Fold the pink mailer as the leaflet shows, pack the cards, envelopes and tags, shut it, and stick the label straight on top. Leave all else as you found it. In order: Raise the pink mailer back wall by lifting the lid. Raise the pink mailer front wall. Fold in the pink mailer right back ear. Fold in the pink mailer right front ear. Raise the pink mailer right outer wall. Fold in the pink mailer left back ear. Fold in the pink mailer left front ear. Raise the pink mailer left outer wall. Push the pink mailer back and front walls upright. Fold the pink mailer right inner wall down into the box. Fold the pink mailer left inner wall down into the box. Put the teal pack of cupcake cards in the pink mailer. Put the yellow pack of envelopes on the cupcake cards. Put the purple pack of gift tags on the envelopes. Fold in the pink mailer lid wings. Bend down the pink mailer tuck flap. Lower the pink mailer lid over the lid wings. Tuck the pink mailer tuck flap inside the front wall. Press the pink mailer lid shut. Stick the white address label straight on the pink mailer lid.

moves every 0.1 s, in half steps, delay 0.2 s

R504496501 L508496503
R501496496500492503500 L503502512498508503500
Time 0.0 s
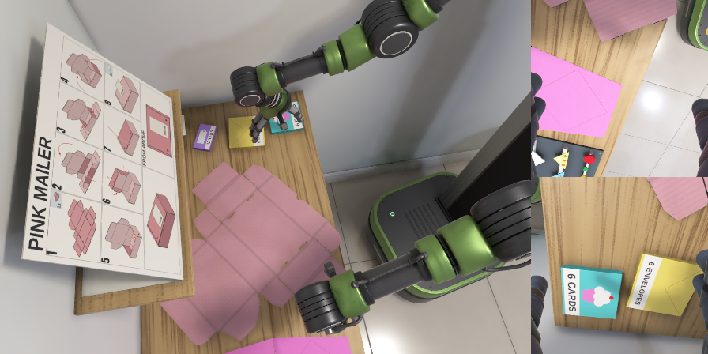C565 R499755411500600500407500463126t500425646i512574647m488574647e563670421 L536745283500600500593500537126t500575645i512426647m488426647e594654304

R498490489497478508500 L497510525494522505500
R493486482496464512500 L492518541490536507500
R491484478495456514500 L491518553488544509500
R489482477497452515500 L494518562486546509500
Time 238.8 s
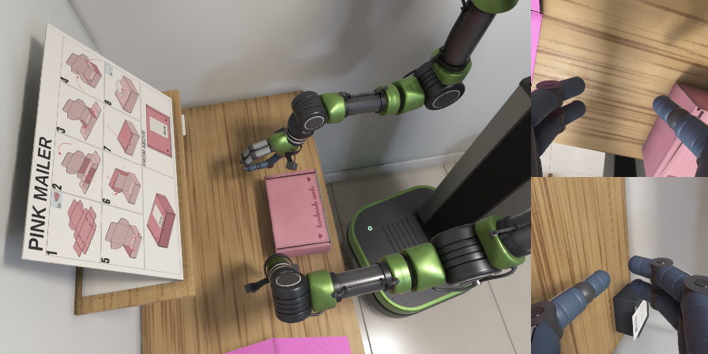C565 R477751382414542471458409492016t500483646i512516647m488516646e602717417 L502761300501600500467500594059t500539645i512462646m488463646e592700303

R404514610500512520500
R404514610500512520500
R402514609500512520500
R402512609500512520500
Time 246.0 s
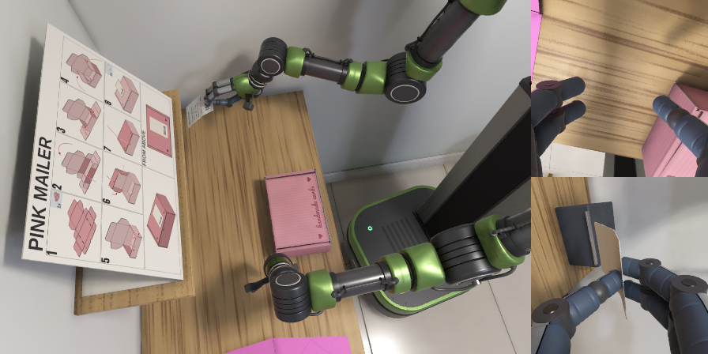C565 R452743427407534485466406494000t500496644i512507646m488507646e583715421 L502761300501600500467500594059t500539645i512462646m488463646e592700303

R563466482498508479500 L472488581500510503500t500488500i500512500m500512500
R588458465498512476500 L458482618499516504500
R597460453499514482500 L451480633499516504500t500496499i500503500m500503500
R600470439499518494500 L449478639499518504500t500486496i500510498m500510498
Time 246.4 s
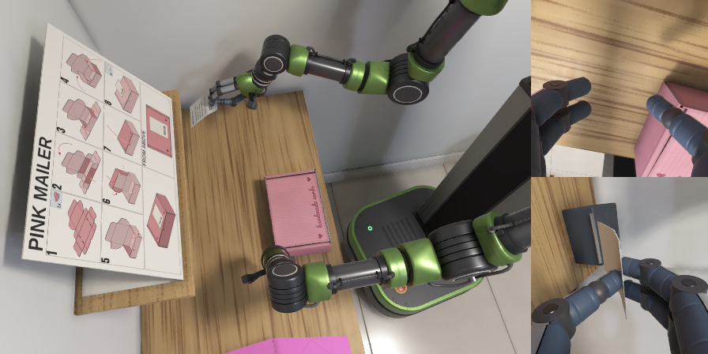C565 R458740425410541487459409496000t500496644i512507646m488507646e586715420 L498760309500600500471500596041t500529646i512471646m488471646e589699306

R598476431501520506500 L449480639499518504500t500497500i500502500m500502500
R602480439504524515500 L449478639499518504500t500489497i500508498m500509498
R609480454507528518500 L452480632501518506500t500505502i500499501m500498501
R614480477510532513500 L467484598m500498501
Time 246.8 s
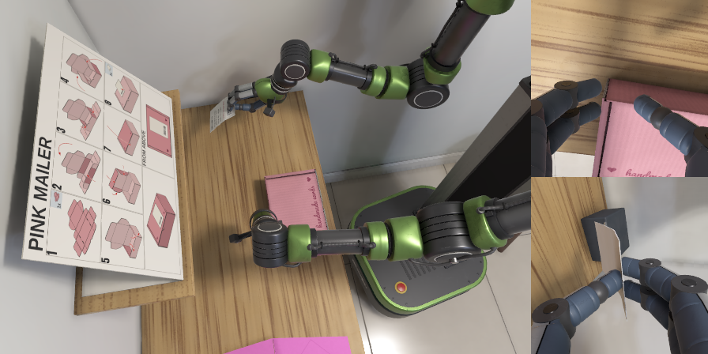C565 R473736416409542497458409500000t500496644i512507646m488507646e600717417 L490757331498600499480501598028t500522644i512476646m488477646e581693314

R615478493515534506500 L482490559
R610478486517534500500 L495494524
R601480468517528497500
R582488439514516498500
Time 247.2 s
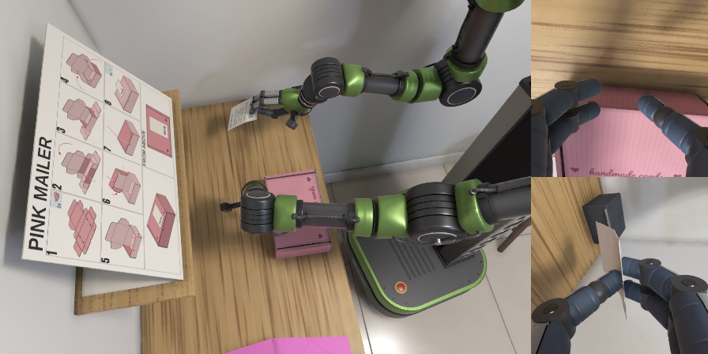C565 R490733413409538515462408501000t500496644i512507646m488507646e617716420 L486756343497600499485500599033t500526645i512476646m488475647e576688320

R562496416508502499500 L501498498500500500500
R547504400503490502500
R535510392498484503500t500523486i500476486m500476486
R532514389495478504500
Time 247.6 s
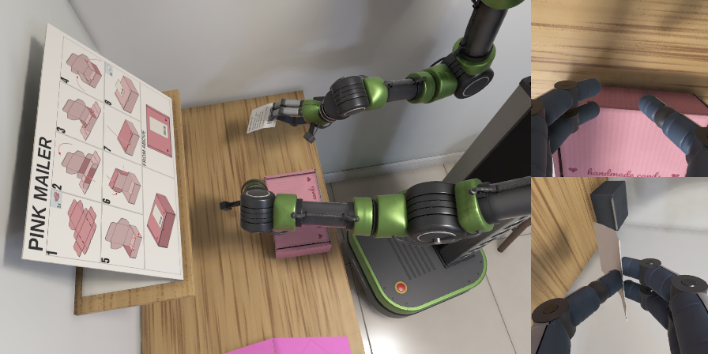C565 R501732402410537522461408497000t500496644i512507646m488507646e620715425 L486755343496600499485500599034t500526645i512476646m488475647e576688320

R533518388493476502500
R535518389492474504500
R538520389490474503500
R541520391490472503500
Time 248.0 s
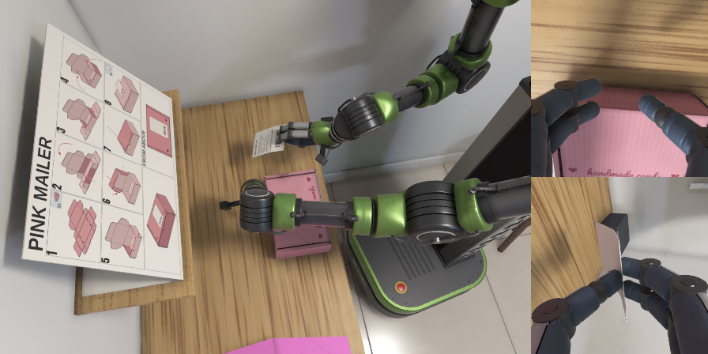C565 R505735385407536511463407496000t500496644i512507646m488507646e618715429 L486755343497600499485500599034t500526645i512476646m488475647e576688320

R544520390490472503500
R547522393490472503500
R549520400490474500500
R539514427493480500500
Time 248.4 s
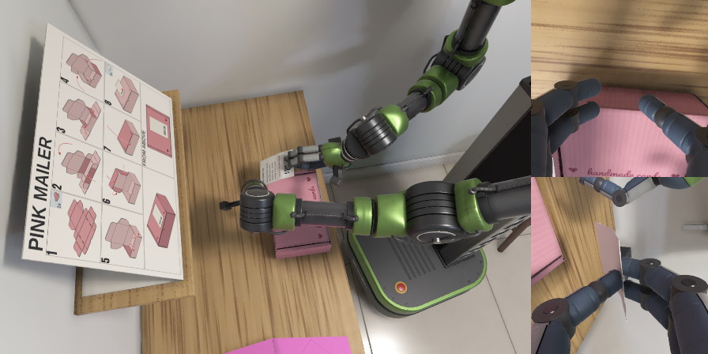C565 R511738368406534496466406495000t500496644i512507646m488507646e616715431 L486755343497600499485500599034t500526645i512476646m488475647e576688320

R525508456
hold
hold
hold
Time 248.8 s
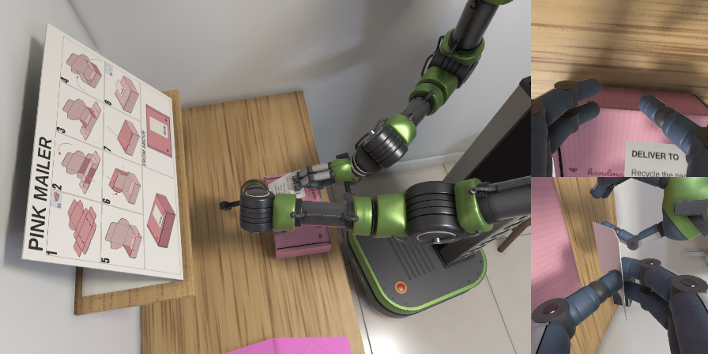C565 R515740359407534487466406495000t500496644i512507646m488507646e615715432 L486755343497600499485500599034t500526645i512476646m488475647e576688320

hold
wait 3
L506498499
hold
hold
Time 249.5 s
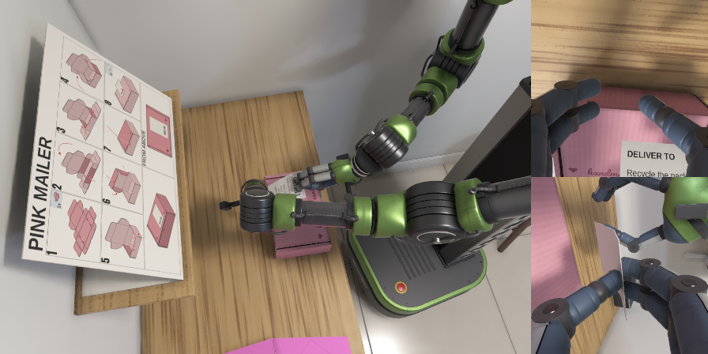C565 R515740359407534487466406495000t500496644i512507646m488507646e615715432 L486755343497600499485500599034t500526645i512476646m488475647e576688320

hold
Rt500523487
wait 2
R506512499
R510526500
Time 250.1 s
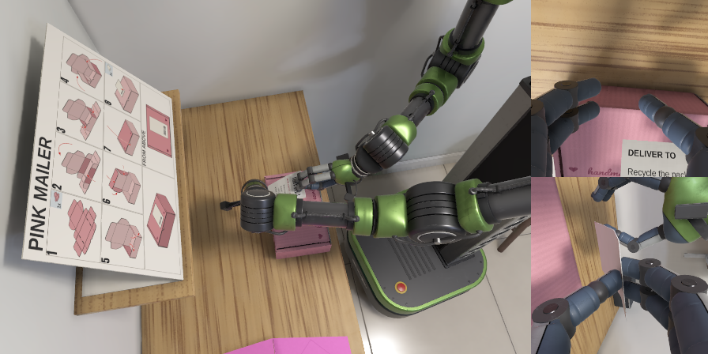C565 R515740359407534487466406495000t500496644i512507646m488507646e615715432 L486755343497600499485500599034t500526645i512476646m488475647e576688320

R514538501
R516542502500498500500
R516542502
R516542502
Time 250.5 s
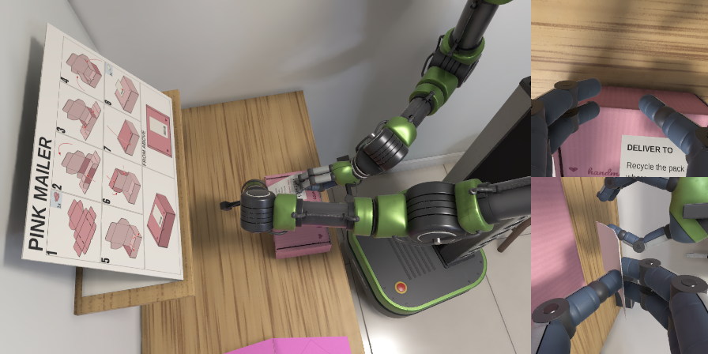C565 R516744359407534487466406495000t500496644i512507646m488507646e615715433 L486755343497600499485500599034t500526645i512476646m488475647e576688320

R513536502
R510530500
R507524500
R508524499500500497500 L504496501
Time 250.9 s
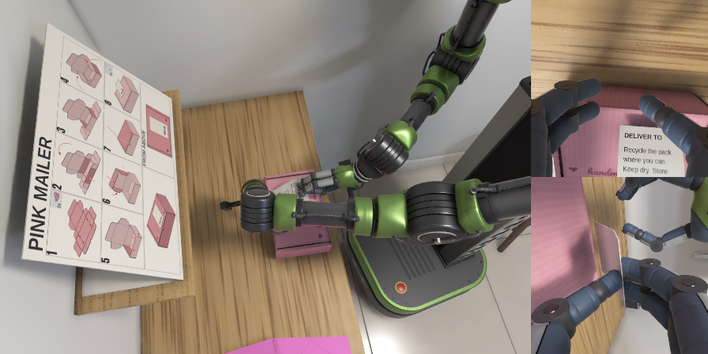C565 R518750359407534486466406495000t500496644i512507646m488507646e616714435 L486755343497600499485500599034t500526645i512476646m488475647e576688320

R514526501501500496500 L516496512
R519530501502500491500 L534494525
R520534503503500490500 L545494536
R520538503501500488500 L552492541
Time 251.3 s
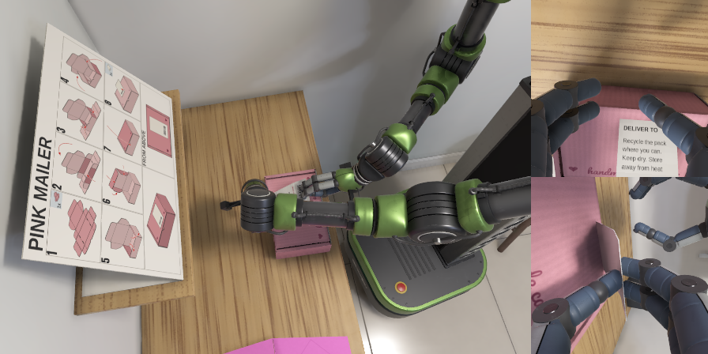C565 R519754359408536486465407495000t500496644i512507646m488507646e616714435 L487755344496600499485500599034t500526645i512476646m488475647e578690320

R518538503501500488500 L553492542
R513536502501500488500 L555492543
R507524500 L554492545
L551492542
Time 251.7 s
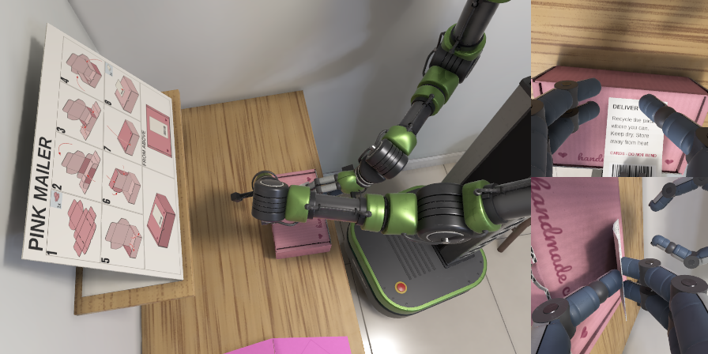C565 R522760359410541487459409494000t500496644i512507646m488507646e616714435 L494754350496600499485500599034t500526645i512476646m488475647e586697322

L537494530
R503500500t500522487m500476485 L524496518
hold
hold
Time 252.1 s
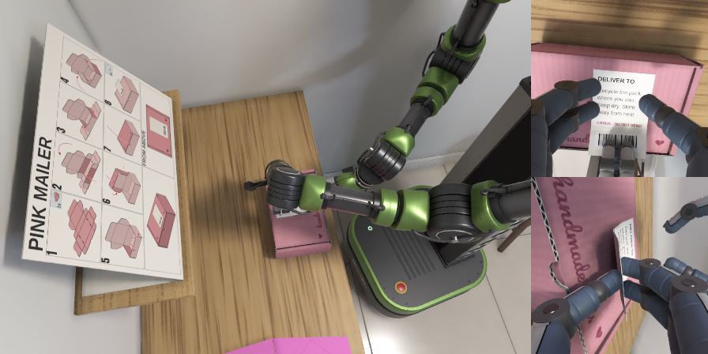C565 R523763360411544487457410494000t500496644i512507646m488507646e616714435 L501753356496600499485500599034t500526645i512476646m488475647e591700324

hold
hold
L503518500
L504538501
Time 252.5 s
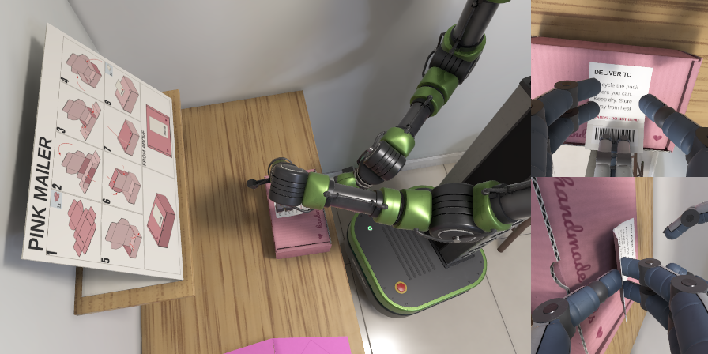C565 R523763360411544487457410494000t500495644i512507646m488506646e616714435 L502753356497600499485500599034t500526645i512476646m488475647e592701324

L506558499
L506562499
L504552501
L504536501
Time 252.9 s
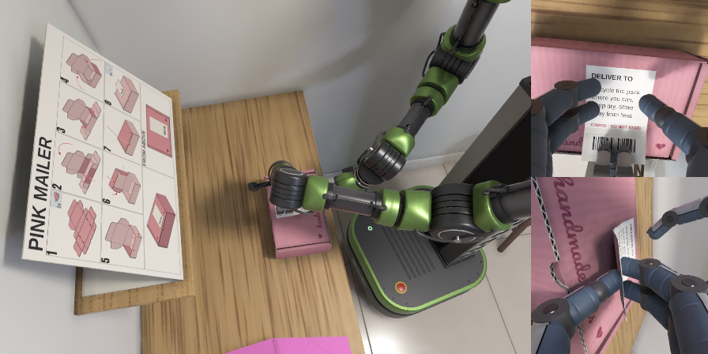C565 R523763360411544487457410494000t500495644i512507646m488506646e616714435 L502760356497600499485500599034t500526645i512476646m488475647e592701324

L503524500
L503518500
L503514500
L503510500
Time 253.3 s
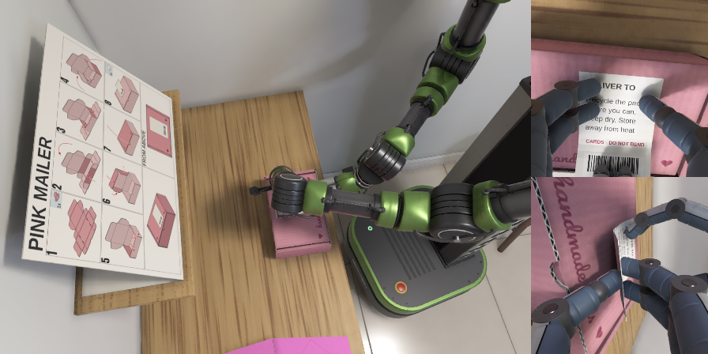C565 R523763360411544487457410494000t500495644i512507646m488506646e616714435 L502765357497600499485500599034t500526645i512476646m488475646e592700324

L503498500
L504488498
L514482501
L528478503
